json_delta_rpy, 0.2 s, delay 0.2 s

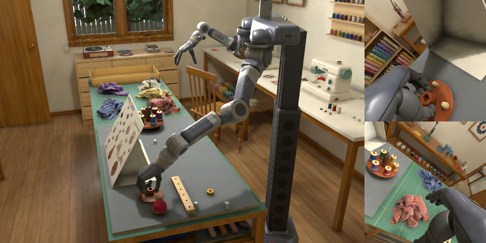R 440 -363 318, 0 0 -100, 97 26 0, 96, tips 15 -12 123, 21 106 124, 4 106 125, -13 107 122, -28 104 102. L 531 612 43, 0 0 -100, -100 -7 0, 25, tips 15 -23 124, 24 -63 126, 6 -63 125, -10 -40 66, -21 -39 60. Base. Camera 309 1778 841, 7 -92 -39, -100 -7 -2

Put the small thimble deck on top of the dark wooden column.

{"left": {"position": {"x": -10.5, "y": -10.0, "z": 14.9}, "rotation": {"roll": 0.0, "pitch": 0.1, "yaw": -1.0}, "grip": 0.06, "thumb": {"thumb_x": 0.0, "thumb_y": -1.5, "thumb_z": -1.0}, "index": {"index_x": 0.2, "index_y": 1.2, "index_z": -0.2}, "middle": {"middle_x": 0.0, "middle_y": 1.1, "middle_z": -0.2}, "little": {"little_x": 0.0, "little_y": -0.6, "little_z": -1.0}}}
